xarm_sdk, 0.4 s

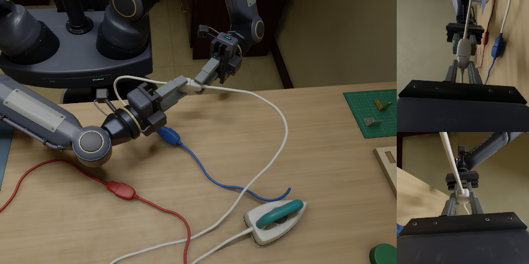R 409 300 905, -59 81 1, 1 0 100, 29. L 404 344 905, 76 -65 1, 1 0 -100, 23. Camera 816 260 1400, -50 11 -86, 13 99 5
right.set_servo_cartesian([409.2, 300.2, 905.0, 89.6, -0.2, -144.0])
right.set_gripper_position(227)
left.set_servo_cartesian([403.7, 343.9, 905.5, -89.5, 0.6, -130.5])
left.set_gripper_position(177)

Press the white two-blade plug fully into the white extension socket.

right.set_servo_cartesian([407.7, 301.4, 905.8, 89.6, -0.2, -144.7])
right.set_gripper_position(0)
left.set_servo_cartesian([403.8, 339.7, 906.2, -89.1, 0.6, -131.8])
left.set_gripper_position(0)
